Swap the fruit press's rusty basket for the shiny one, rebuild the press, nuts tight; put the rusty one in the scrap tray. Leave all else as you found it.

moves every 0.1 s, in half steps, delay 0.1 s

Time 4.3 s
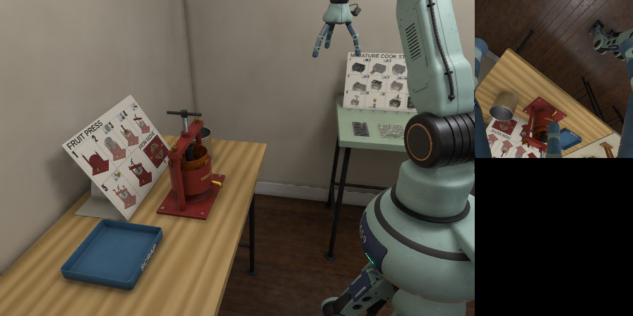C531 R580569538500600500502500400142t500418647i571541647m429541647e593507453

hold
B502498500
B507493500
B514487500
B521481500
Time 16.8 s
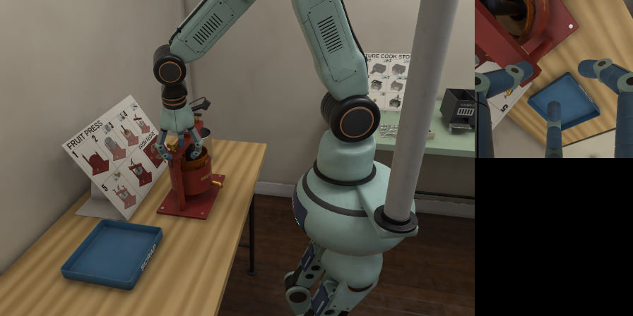C531 R457613449498599517512517402057t500467646i533519646m467519646e527500439

R473500524t500495501
R468502512t500494501
R477502503
Rt500499500
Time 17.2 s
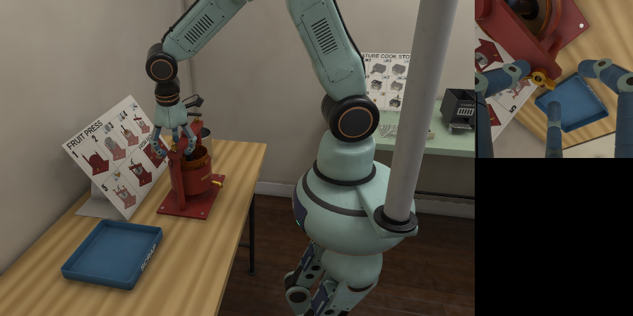C531 R452613453498599517512517402060t500462647i533519646m467519646e524502440

hold
Rt500501500
R499500502t500506500i495497500m505497500
R497502510491502500500t500512500i490494500m510494500
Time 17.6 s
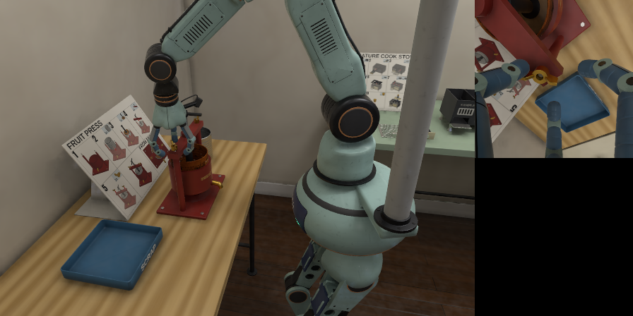C531 R451613453498599517512517402058t500463647i532519646m468519646e523502440

R496502519480506498500t500512500i490494500m510494500
R497504526478508499500t500513500i490494500m510494500
R496504523480506498500t500503499i497498499m503498499
R498502512488504498500t500506498i493496498m507496498
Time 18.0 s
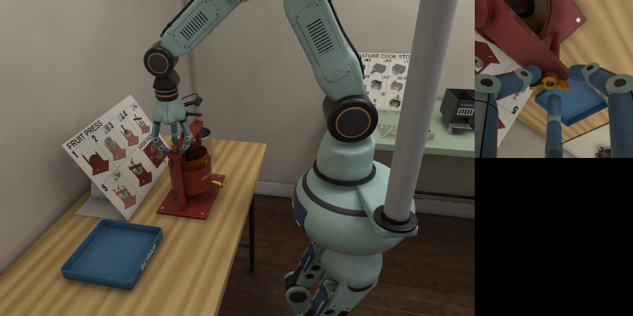C531 R451614456499600504508504400032t500477647i521513647m479513647e522503444

Rt500501500i499499500m501499500
R500500500t500505499i496497499m504497499
Rt500502501i498499501m502499501
Rt500503501i497499501m503499501
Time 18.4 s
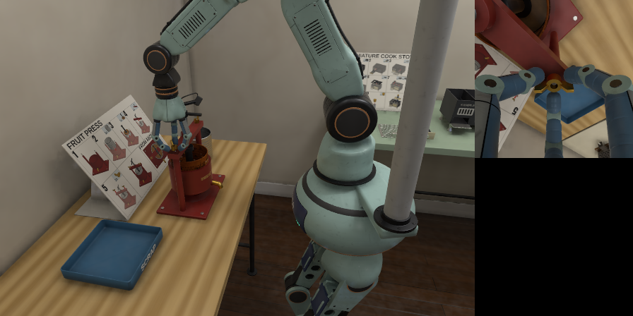C531 R451614457500600500506500400023t500481646i517510646m483510646e521503446

Rt500503501i498499501m502499501
Rt500504500i496498500m504498500
Rt500502499i498498499m502498499
Rt500505498i494496497m506496497
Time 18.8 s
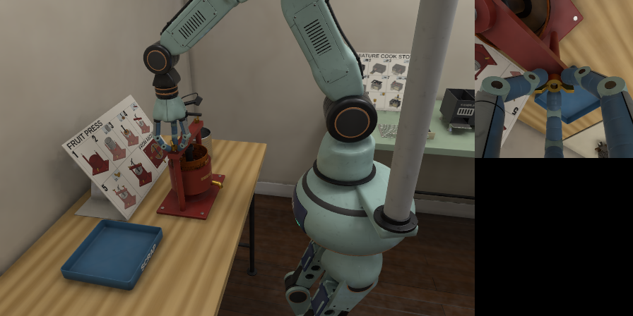C531 R451614457500600500506500400018t500484647i515509647m485509647e521503446

Rt500508497i490494495m510494495
Rt500508496i490495495m511494494
R500500500500496500500t500507497m510494495
R500500500500472500500
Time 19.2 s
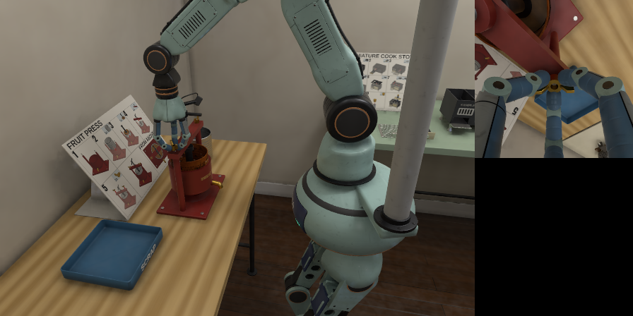C531 R451614457500600500508500400013t500487645i513507645m486508646e521503446

R500500500500448500500t500506497
R500500500500438500500i491497496
R502500501500438500500
R502496501500452500500
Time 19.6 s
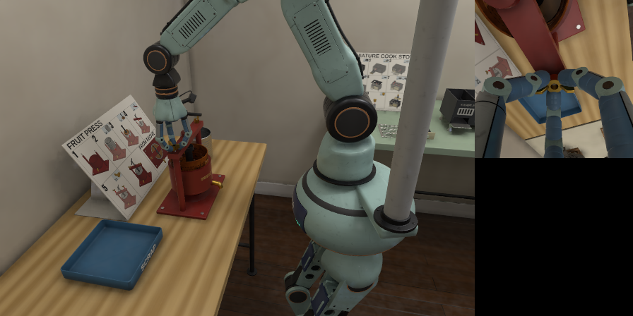C531 R451614457500600500544500410013t500487646i513507645m486508646e521503446

R500492500500466500500
R500488500500472500500
R501484498500476500500
R503476495500492500500
